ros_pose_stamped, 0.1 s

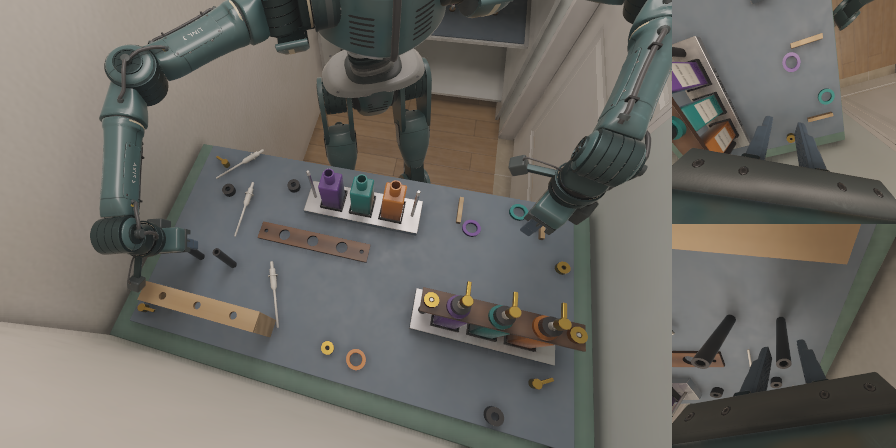R 435 -546 94, -25 3 -97, -12 -99 0, 36. L 560 180 180, 0 0 -100, -60 80 0, 32. Base. Camera 756 -176 783, -40 -2 -91, 16 98 -9
right_pose: {position: {x: 0.4351, y: -0.5463, z: 0.0942}, orientation: {x: -0.990, y: 0.061, z: 0.129, w: 0.009}}
right_gripper: {position: 0.0365}
left_pose: {position: {x: 0.5596, y: 0.1801, z: 0.1797}, orientation: {x: -0.314, y: 0.949, z: 0.002, w: 0.000}}
left_gripper: {position: 0.0320}
base: {forward: 0.0000, left: 0.0000, turn_left: 0.000}

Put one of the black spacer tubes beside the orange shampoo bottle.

right_pose: {position: {x: 0.4351, y: -0.5463, z: 0.0952}, orientation: {x: -0.990, y: 0.061, z: 0.129, w: 0.009}}
right_gripper: {position: 0.0135}
base: {forward: 0.0000, left: 0.0001, turn_left: 0.000}
